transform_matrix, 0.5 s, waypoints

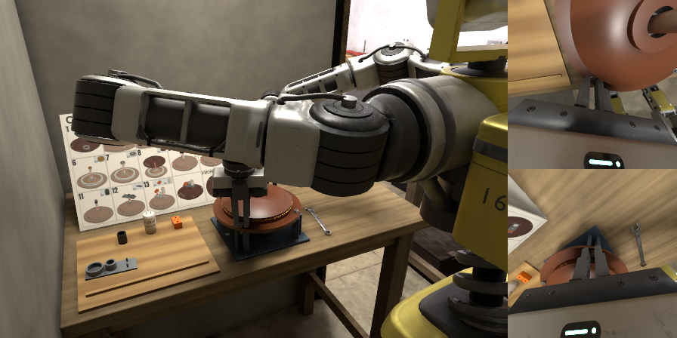R 510 39 90, 0 0 -100, -44 -90 0, 10. L 375 193 90, 0 0 -100, -44 -90 0, 10. Base. Camera -254 493 542, 80 -42 -42, -47 -88 -1
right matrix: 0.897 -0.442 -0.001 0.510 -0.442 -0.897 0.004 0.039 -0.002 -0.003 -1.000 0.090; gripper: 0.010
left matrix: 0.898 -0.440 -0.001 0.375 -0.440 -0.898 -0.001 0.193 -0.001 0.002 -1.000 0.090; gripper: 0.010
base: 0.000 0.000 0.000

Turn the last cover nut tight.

right matrix: 0.066 -0.998 0.002 0.506 -0.998 -0.066 0.002 0.036 -0.002 -0.002 -1.000 0.090; gripper: 0.007
left matrix: 0.070 -0.998 -0.002 0.379 -0.998 -0.070 0.000 0.195 0.000 0.002 -1.000 0.090; gripper: 0.007
